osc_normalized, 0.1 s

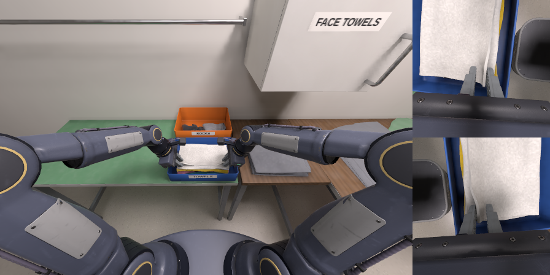R 422 -87 93, 16 33 -93, 98 0 17, 16. L 420 121 93, 17 -33 -93, -98 -1 -18, 17. Base. Head 0 45. Camera 53 0 623, 71 0 -71, 0 -100 0

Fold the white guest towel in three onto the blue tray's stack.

[0.000, 0.000, 0.000, 0.000, 0.000, 0.000, 0.65, 0.000, 0.000, 0.000, 0.000, 0.000, 0.000, 0.64, 0.000, 0.000, 0.000, 0.000, 0.000]
